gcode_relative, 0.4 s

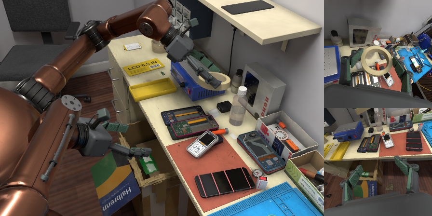R 485 261 105, 41 71 -58, 86 -50 0, 110. L 640 544 194, 80 8 -59, 23 -96 19, 101. Camera 792 -261 722, -30 71 -64, 92 39 0

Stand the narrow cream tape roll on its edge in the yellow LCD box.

T2 G91 G1 X-42.1 Y7.9 Z-10.1 A-11.9 B4.1 C9.4 S92.2
